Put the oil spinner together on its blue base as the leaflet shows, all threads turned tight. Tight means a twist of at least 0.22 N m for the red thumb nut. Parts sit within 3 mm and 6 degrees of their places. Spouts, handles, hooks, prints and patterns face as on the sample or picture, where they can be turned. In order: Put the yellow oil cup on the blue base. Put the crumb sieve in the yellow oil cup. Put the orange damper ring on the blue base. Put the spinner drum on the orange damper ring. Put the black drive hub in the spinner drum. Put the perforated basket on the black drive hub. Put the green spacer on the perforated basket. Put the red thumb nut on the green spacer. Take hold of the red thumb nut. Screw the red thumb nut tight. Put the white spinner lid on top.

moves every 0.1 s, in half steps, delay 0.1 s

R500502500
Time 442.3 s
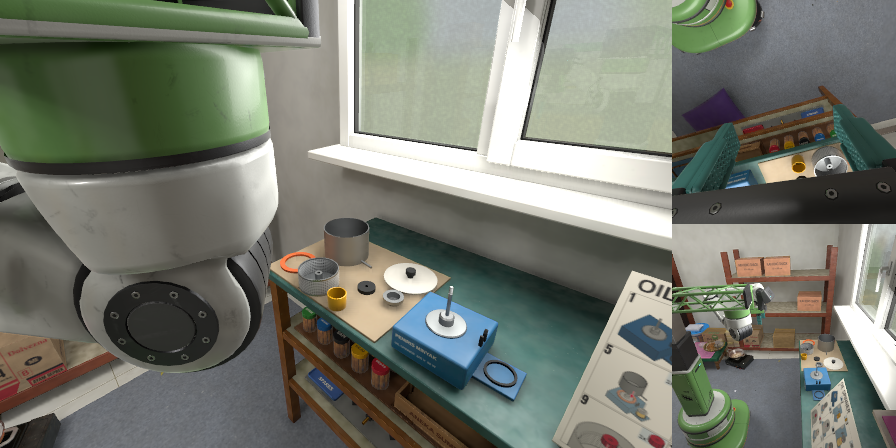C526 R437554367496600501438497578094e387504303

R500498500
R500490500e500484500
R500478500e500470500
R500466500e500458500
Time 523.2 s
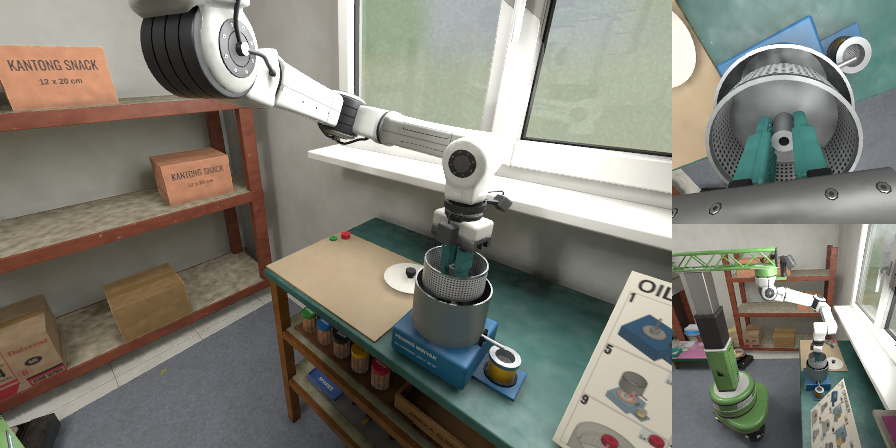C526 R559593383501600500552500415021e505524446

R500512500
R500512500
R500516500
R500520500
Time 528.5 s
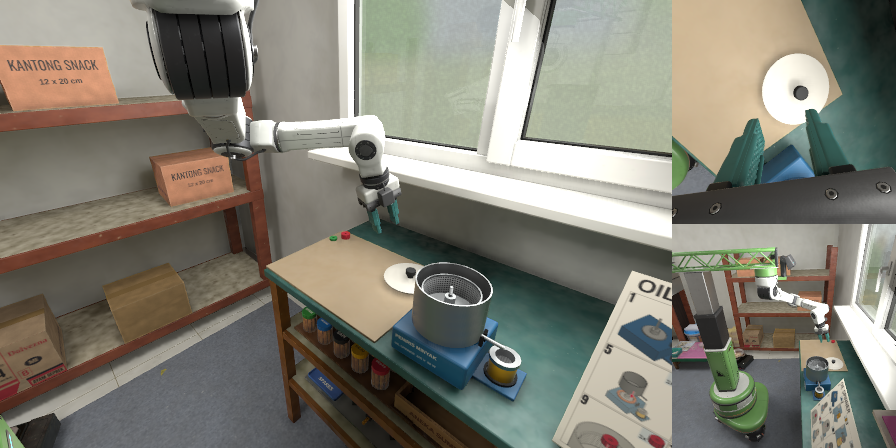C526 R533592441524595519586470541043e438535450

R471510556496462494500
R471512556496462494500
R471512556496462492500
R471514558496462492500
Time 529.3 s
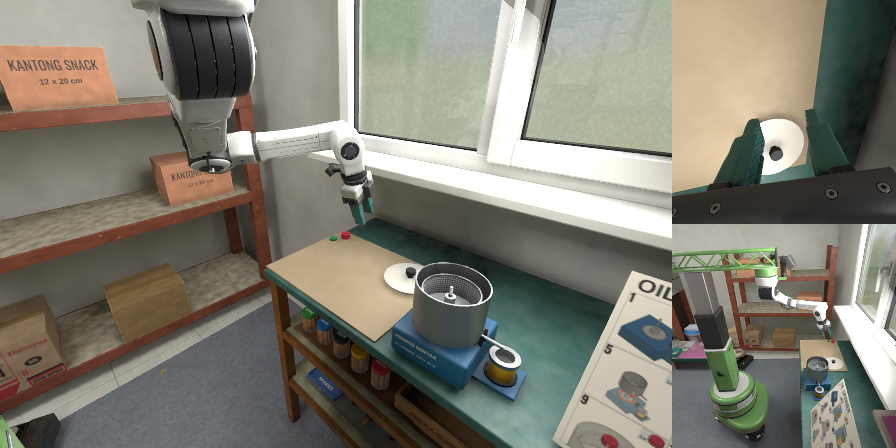C526 R520596465522594525547468582043e425541442

R469516558490464493500
R469516558490464493500
R471516556488464493500
R469516558486466493500
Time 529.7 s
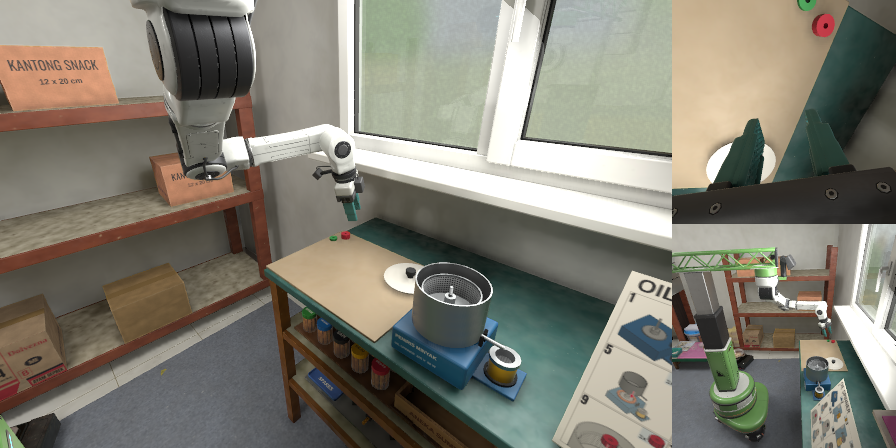C526 R514599477520595524520472594043e423544439

R469516558486466493500
R469518556483466491500
R471518556483466491500
R469520560485466491500
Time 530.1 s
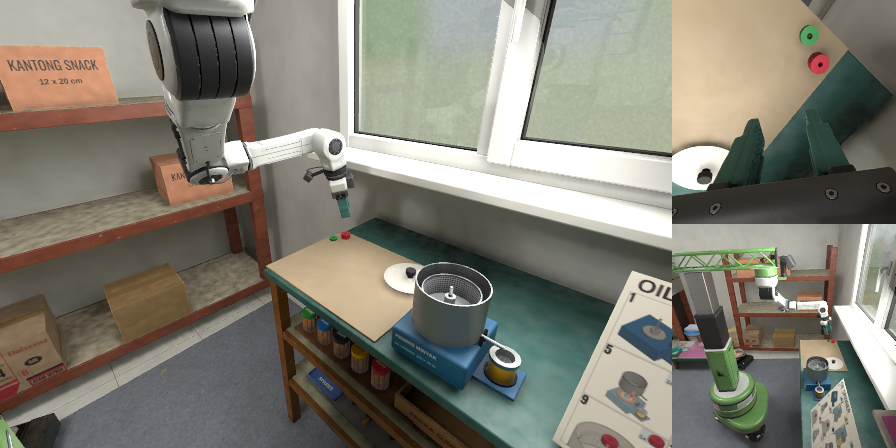C526 R507603490520596518494483598043e424546437

R471524560485466491500
R471536560485464491500e518500507
R471548558489466491500e520502507
R479560543494478494500
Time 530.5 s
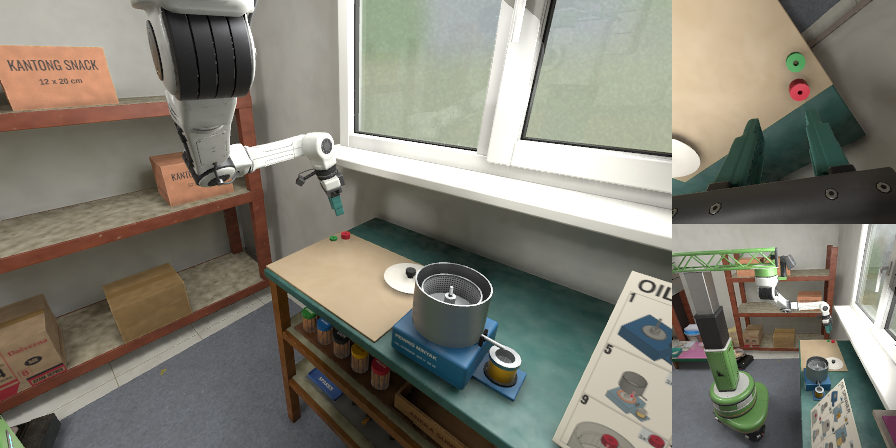C526 R501608502523597512468496595043e427547438

R487562525498490496500
R496542508
hold
hold
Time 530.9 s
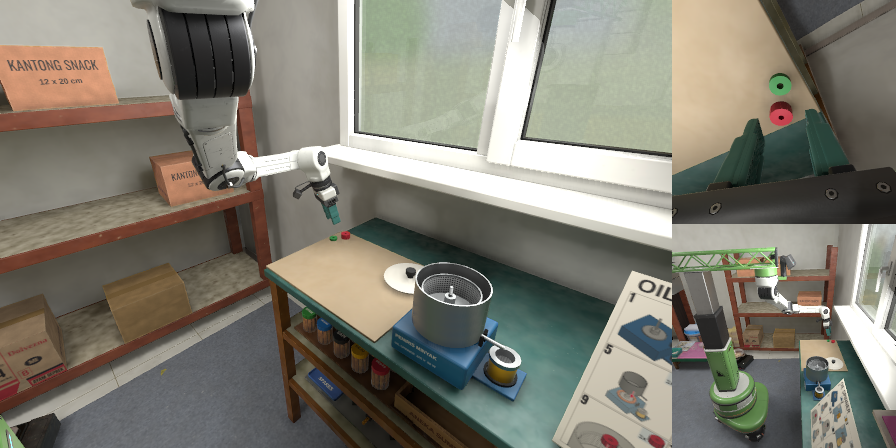C526 R498619508525596511458501591043e432550438

hold
R500516500
R502532500
R504550498
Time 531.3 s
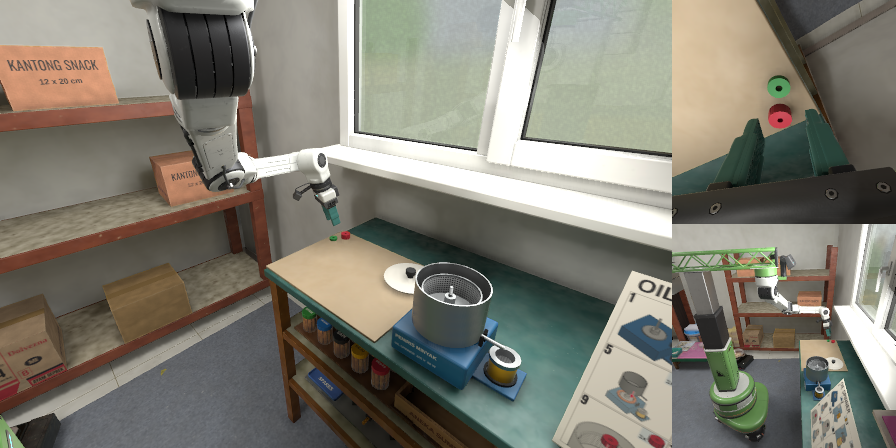C526 R497621509525596511458500591043e432550438

R504558498
R502556498
R502548500
R502536500
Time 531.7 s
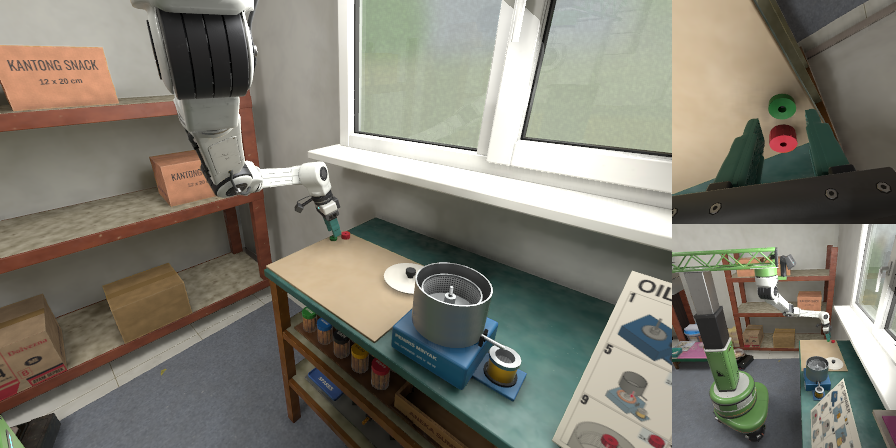C526 R498632508525596511458500591043e436554437

R500524500
R500512500
hold
R500502500
